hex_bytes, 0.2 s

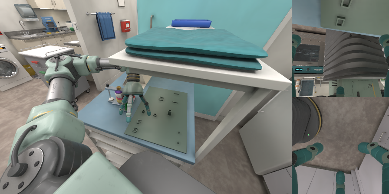R 482 425 -160, 0 100 0, 81 0 -59, 70, tips 0 -43 147, 38 22 147, -37 21 147. L -60 357 297, -1 79 -62, 90 27 33, 142, tips 0 82 147, 71 -41 146, -71 -41 147. Base. Head 34 40. Camera 481, 0 65 76, 100 0 0

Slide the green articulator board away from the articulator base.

8008008008008008008138008008008008008008008008007468698DD8617F484B000800800800800800800800800800800800800800800
